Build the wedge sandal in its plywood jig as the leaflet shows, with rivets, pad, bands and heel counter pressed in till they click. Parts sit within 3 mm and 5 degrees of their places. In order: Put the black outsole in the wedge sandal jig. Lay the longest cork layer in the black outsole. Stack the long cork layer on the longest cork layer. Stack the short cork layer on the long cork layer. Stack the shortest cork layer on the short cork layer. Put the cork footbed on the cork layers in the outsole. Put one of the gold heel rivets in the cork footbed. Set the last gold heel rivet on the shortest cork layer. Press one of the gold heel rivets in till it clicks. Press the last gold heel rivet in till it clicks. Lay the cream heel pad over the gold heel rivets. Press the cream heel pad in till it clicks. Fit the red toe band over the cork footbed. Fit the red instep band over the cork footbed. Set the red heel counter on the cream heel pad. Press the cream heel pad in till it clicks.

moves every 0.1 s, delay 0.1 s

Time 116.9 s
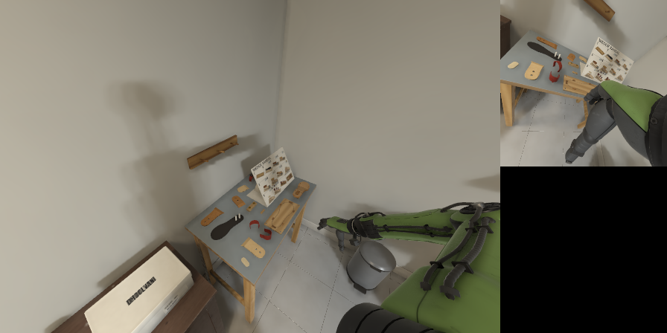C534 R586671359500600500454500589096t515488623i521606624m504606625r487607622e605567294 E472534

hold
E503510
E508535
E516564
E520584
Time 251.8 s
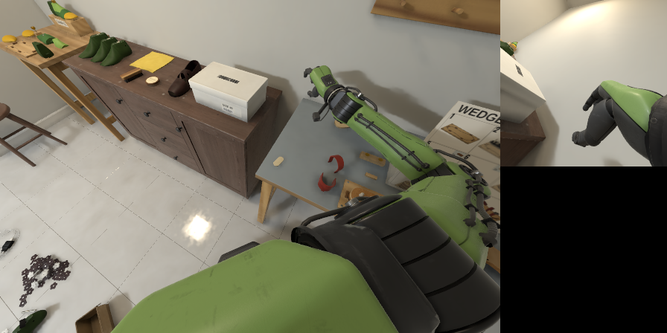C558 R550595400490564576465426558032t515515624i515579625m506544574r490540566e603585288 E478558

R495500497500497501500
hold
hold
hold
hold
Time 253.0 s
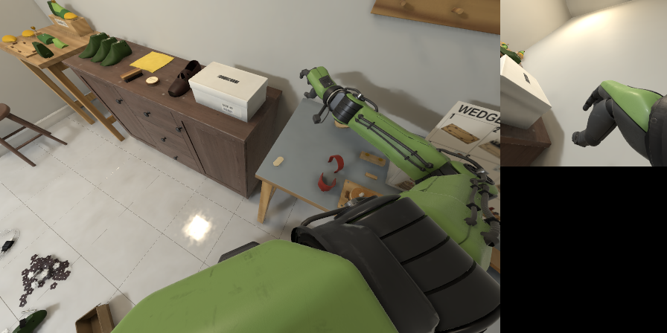C558 R548595398486564575463426556032t515515624i515579625m506544574r490540566e604583287 E478558

R499483499e500483500
R499476499e501476500
R500474499e502474501
R500479500e501478500
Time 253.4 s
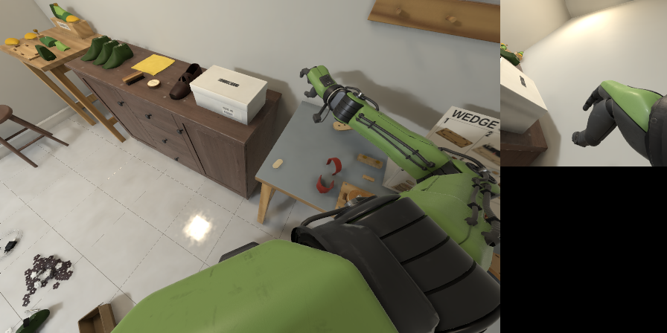C558 R548594398486564575463426556032t515515624i515579625m506544574r490540566e605582288 E478558

R500481500e500481500
R500482500e499482500
R500485500e498485499
R499493500e497493499
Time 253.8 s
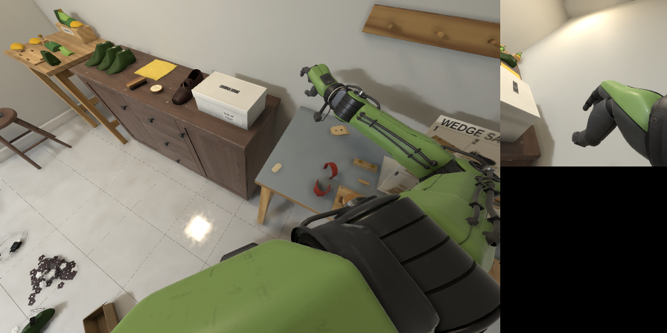C558 R548593398486564575463426556032t515515624i515579625m506544574r490540566e605581288 E478558

hold
R500500500
hold
hold
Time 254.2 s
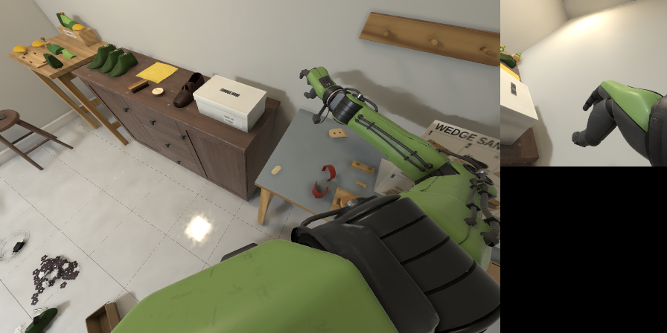C558 R548595398486564575463426556032t515515624i515579625m506544574r490540566e604583287 E478558

R497503497499494502500
R495507493498488505500
R496512488496482508500
R497514482494478510500
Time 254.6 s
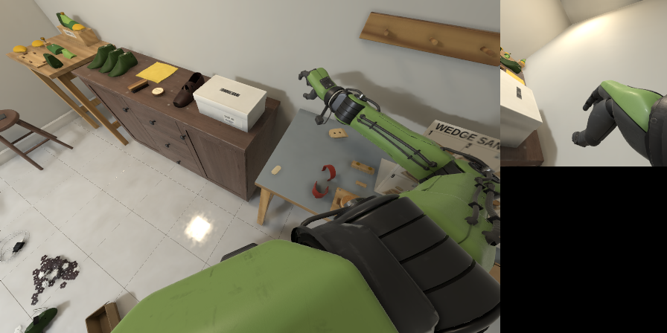C558 R546596397477565573461425554032t515515624i515579625m506544574r490540566e606581287 E478558

R499514476491476510500
R501513471489476509500
R505510468488476509500
R508507464487477508500
